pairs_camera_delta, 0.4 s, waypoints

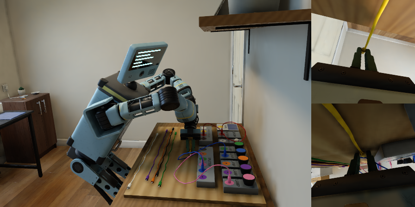R 188 254 1384, -7 83 -55, 99 -2 -15, 19. L 267 84 1929, 19 47 86, -98 0 21, 11. Base. Camera 631, -6 -97 -25

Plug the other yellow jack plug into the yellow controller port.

R: position x=+0 y=+3 z=+1 rotation rx=+0.5 ry=+0.0 rz=-0.1 grip=-19 | L: position x=+0 y=+0 z=-1 rotation rx=-0.2 ry=+0.0 rz=+0.1 grip=-11
